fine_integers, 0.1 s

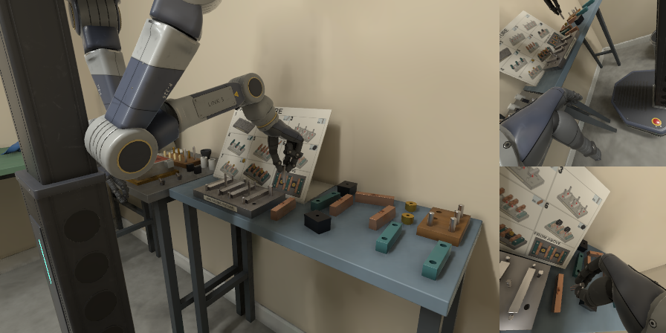R 357 -163 961, 0 0 -100, 96 -30 0, 3, tips 16 37 124, 24 55 125, 7 56 125, -10 43 56, -22 41 51. L 52 322 837, 0 0 -100, -70 71 0, 96, tips 15 12 123, 21 -106 124, 4 -106 125, -13 -107 122, -28 -104 102. Base. Camera -251 -640 1203, 68 67 -30, 69 -72 -4
35687,-16315,96054,-25280,-18629,-13,346,1554,3687,12410,2401,5514,12544,656,5551,12522,-1014,4334,5567,-2175,4138,5136,5218,32155,83698,-11871,29067,-11,9600,1508,1200,12308,2108,-10569,12422,400,-10622,12529,-1252,-10690,12154,-2813,-10438,10221,0,0,0

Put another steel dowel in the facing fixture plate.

33247,-11889,95481,-25015,-18927,5,0,1630,4459,12190,2292,5078,12375,613,5204,12396,-1028,4366,5533,-2135,4134,5145,5217,32152,83709,-11871,29068,0,9600,1508,1199,12309,2108,-10566,12423,400,-10620,12530,-1252,-10691,12154,-2813,-10438,10222,0,-2,1
